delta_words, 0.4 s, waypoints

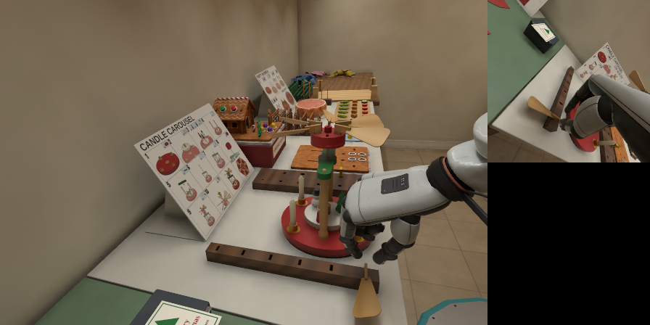R 193 395 423, 3 96 26, -92 -8 39, 5, tips 21 47 177, 22 85 178, 9 62 105, -14 57 93, -30 56 84. Base. Camera 485, -4 41 91, 100 10 0

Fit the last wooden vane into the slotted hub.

R left 1 down 37 tipaway 0 open 1t500500500i500500500m500500500r500500500l500500499
